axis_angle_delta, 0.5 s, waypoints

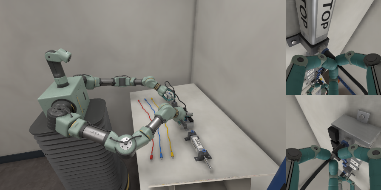R 743 -115 91, 66 45 -60, -73 55 -40, 15, tips 0 -14 133, 15 9 133, -12 7 133. L 743 120 82, 71 -44 -55, 68 64 36, 1, tips 0 12 133, 2 -1 127, -10 -6 134. Base. Camera 419 -860 718, 7 87 -49, 99 -13 -9

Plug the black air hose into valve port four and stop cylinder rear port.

right position: 0.1 0.0 -0.2; rotation: -0.06 1.00 0.02 0.1; gripper: 1.1; thumb: 0.0 -0.1 -0.1; index: -0.1 0.0 -0.1; middle: 0.6 -0.4 0.0
left position: -0.1 0.0 -1.7; rotation: 0.07 1.00 0.07 1.6; gripper: 0.0; thumb: 0.0 -1.3 -0.9; index: -0.7 0.4 -0.5; middle: 1.7 1.0 -1.4
base: 0.0 0.0 0.0
